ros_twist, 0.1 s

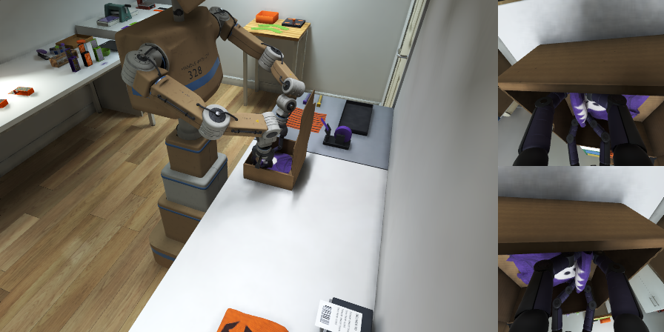R 376 -52 33, -17 30 -94, -99 -6 15, 2, tips 0 -7 145, 0 12 150. L 376 63 33, -17 -30 -94, 99 -7 -16, 2, tips 0 6 146, 0 -14 149. Base. Camera 734 -1075 947, -29 71 -64, 93 38 0

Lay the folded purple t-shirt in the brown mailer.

right_twist: {linear: {x: 0.008, y: 0.002, z: -0.001}, angular: {x: 0.02, y: -0.16, z: 0.00}}
right_gripper: {position: 0.000}
right_thumb: {thumb_x: 0.000, thumb_y: 0.000, thumb_z: 0.000}
right_index: {index_x: 0.000, index_y: 0.000, index_z: 0.000}
left_twist: {linear: {x: 0.008, y: -0.002, z: -0.001}, angular: {x: -0.02, y: -0.18, z: 0.00}}
left_gripper: {position: 0.000}
left_thumb: {thumb_x: 0.000, thumb_y: 0.000, thumb_z: 0.000}
left_index: {index_x: 0.000, index_y: 0.000, index_z: 0.000}
cmd_vel: {linear: {x: 0.000, y: 0.000}, angular: {z: 0.00}}
